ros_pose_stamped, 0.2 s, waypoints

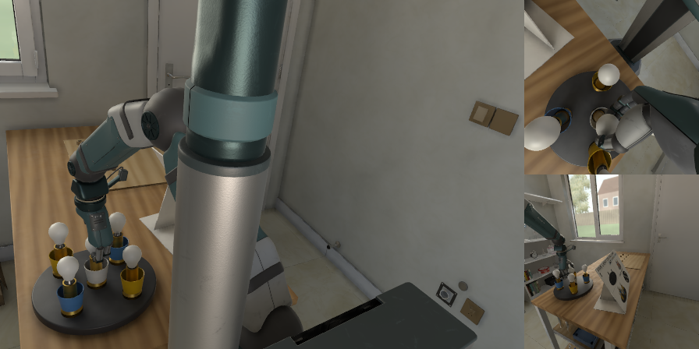R 602 111 158, 60 3 -80, -80 -5 -60, 39, tips 15 19 124, 21 73 126, 4 73 126. Base. Camera -235 280 796, 71 -55 -44, -55 -82 14
pose: {position: {x: 0.6024, y: 0.1105, z: 0.1583}, orientation: {x: -0.691, y: 0.651, z: -0.217, w: 0.230}}
gripper: {position: 0.0389}
thumb: {thumb_x: 0.0153, thumb_y: 0.0193, thumb_z: 0.1244}
index: {index_x: 0.0210, index_y: 0.0734, index_z: 0.1257}
middle: {middle_x: 0.0042, middle_y: 0.0730, middle_z: 0.1255}
base: {forward: 0.0000, left: 0.0000, turn_left: 0.000}

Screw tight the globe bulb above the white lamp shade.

pose: {position: {x: 0.6024, y: 0.1111, z: 0.1582}, orientation: {x: -0.643, y: 0.697, z: -0.232, w: 0.214}}
gripper: {position: 0.0239}
thumb: {thumb_x: 0.0162, thumb_y: 0.0291, thumb_z: 0.1227}
index: {index_x: 0.0211, index_y: 0.0654, index_z: 0.1246}
middle: {middle_x: 0.0042, middle_y: 0.0680, middle_z: 0.1245}
